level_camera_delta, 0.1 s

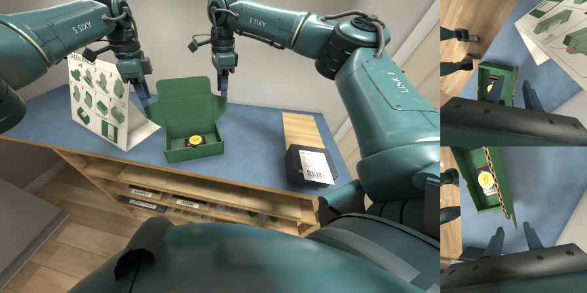R 7 233 504, 0 100 0, -23 0 97, 41. L -240 232 442, -1 100 1, -22 -2 98, 39. Base. Head -22 46. Camera 431, 0 72 70, 100 0 0

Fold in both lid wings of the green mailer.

R500503500500500500500 L500503501 E501500
